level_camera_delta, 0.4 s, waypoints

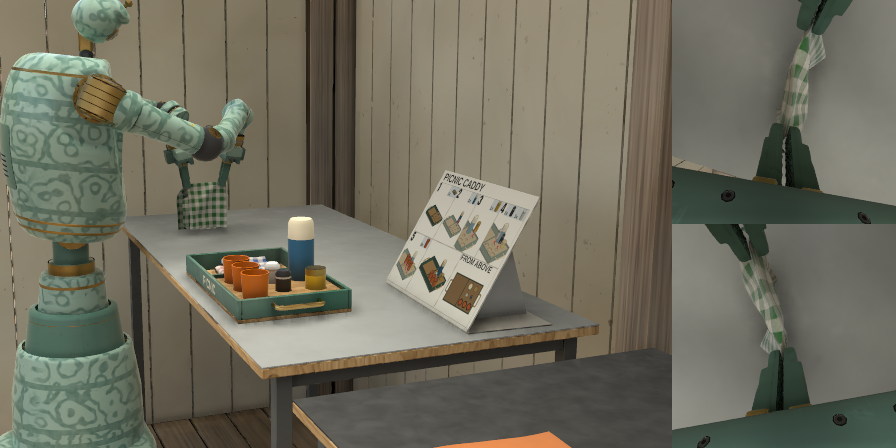R -340 405 2789, -25 97 7, -35 -16 92, 2. L -441 407 2746, 12 97 23, 40 16 -90, 5. Base. Camera 556, 0 19 98, 100 0 0

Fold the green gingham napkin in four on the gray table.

R497495506501500501499 L497494507501499501502
